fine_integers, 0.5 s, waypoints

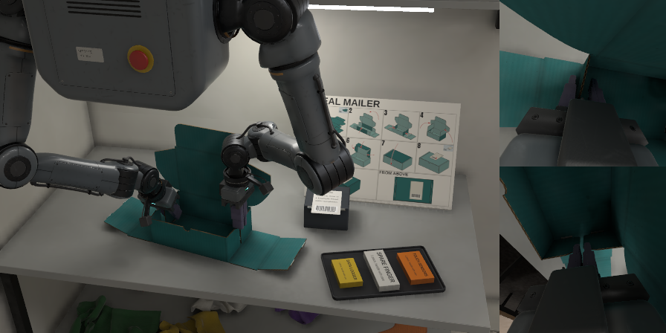R 279 -78 77, 0 0 -100, 99 -11 0, 8. L 330 142 34, 53 -7 -84, -12 -99 1, 27. Base. Camera -949 -537 994, 82 28 -50, 31 -95 -3
27870,-7790,7703,23425,20930,-36,754,33003,14203,3447,29753,-1767,8623,2654,0,0,0

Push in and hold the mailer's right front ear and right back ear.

27744,-7857,7133,23448,20919,-92,1000,32537,14730,8974,30694,-1817,4979,0,4,4,1
